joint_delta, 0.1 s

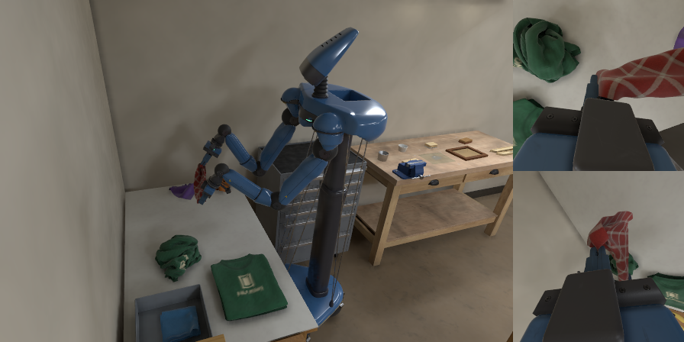R joints 6 23 125 4 -114 100, 577 -259 343, 55 0 -83, -81 24 -54, 3. L joints -26 26 95 -2 -91 2, 617 -39 231, 46 -19 -87, -39 -92 -1, 6. Torso joints 759. Base. Camera 733 1431 1206, -24 -85 -48, -97 25 3

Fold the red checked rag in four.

R509488491518505447497 L499527496488444431494 B500500500
